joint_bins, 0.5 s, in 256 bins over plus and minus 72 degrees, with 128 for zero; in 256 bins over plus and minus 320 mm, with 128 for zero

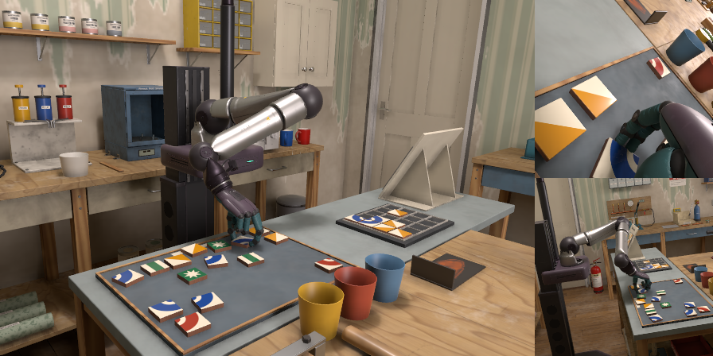R joints -16 78 -70 118 -60 -88 53, 437 -173 883, 1 0 -100, 94 34 1, 43, tips 15 17 124, 23 75 125, 6 75 125, -10 40 63, -21 39 56. Torso joints 738. Base. Camera 1239 -849 1311, -71 66 -24, 68 73 3

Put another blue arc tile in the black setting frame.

110 119 120 137 124 132 140 74 128 128 128 128 128 128 128 128 128 128 128 126 128 128 127 128 128 128 128
